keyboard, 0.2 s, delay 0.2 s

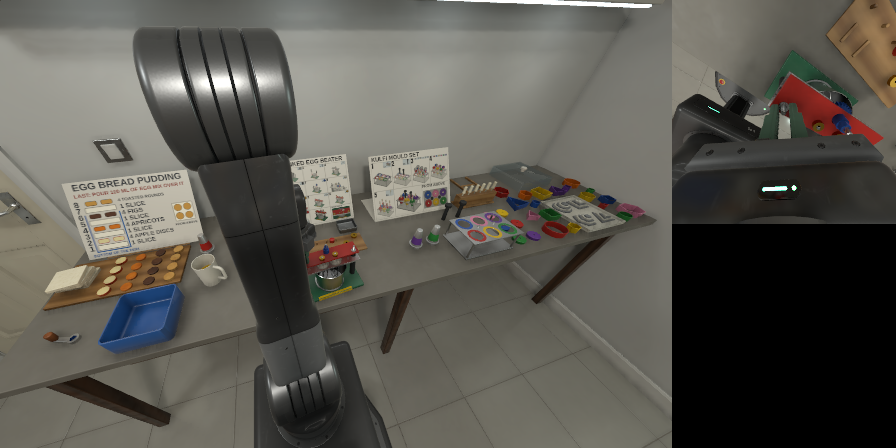R -101 539 453, 6 100 -4, 50 0 86, 14. Base. Camera 685, 0 65 76, 100 0 0

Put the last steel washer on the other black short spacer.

> x5
